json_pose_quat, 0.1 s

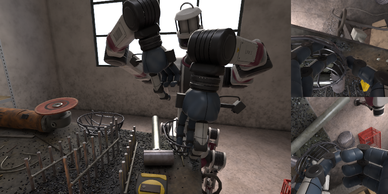R 695 -55 130, -22 26 -94, -91 29 29, 0, tips 0 0 146, 23 11 109, 0 12 108, -23 11 109. L 822 26 36, 9 -10 -99, 97 22 6, 13, tips 0 18 140, 23 -35 147, 0 -12 147, -23 -35 145. Camera 1177 22 266, -92 -28 -28, -28 96 -1
{"right": {"position": [0.695, -0.055, 0.130], "rotation": [0.016, 0.570, -0.804, -0.171], "gripper": 0.000, "thumb": [0.000, 0.000, 0.146], "index": [0.023, 0.011, 0.109], "middle": [0.000, 0.012, 0.108], "ring": [-0.023, 0.011, 0.109]}, "left": {"position": [0.822, 0.026, 0.036], "rotation": [0.066, 0.624, 0.778, -0.012], "gripper": 0.013, "thumb": [0.000, 0.018, 0.140], "index": [0.023, -0.035, 0.147], "middle": [0.000, -0.012, 0.147], "ring": [-0.023, -0.035, 0.145]}}

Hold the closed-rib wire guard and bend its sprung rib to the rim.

{"right": {"position": [0.696, -0.057, 0.130], "rotation": [0.014, 0.578, -0.799, -0.167], "thumb": [0.000, 0.000, 0.145]}, "left": {"position": [0.823, 0.026, 0.035], "gripper": 0.022, "thumb": [0.000, 0.025, 0.145], "index": [0.023, -0.026, 0.147], "middle": [0.000, -0.023, 0.147], "ring": [-0.023, -0.028, 0.147]}}
